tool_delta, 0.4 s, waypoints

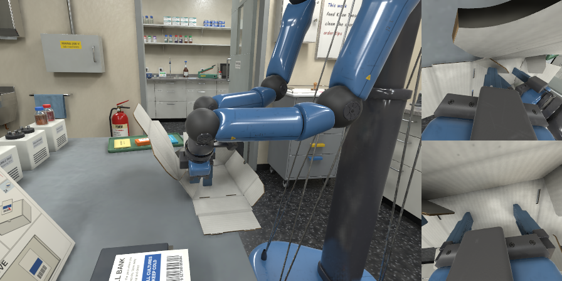R -14 357 751, 0 100 0, -20 0 98, 93. L -40 315 638, -11 83 55, -16 -56 81, 0. Base. Camera 1152, 1 30 95, 100 -2 0

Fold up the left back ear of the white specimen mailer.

R500501510500499500501 L506500502500499500500 B500500500
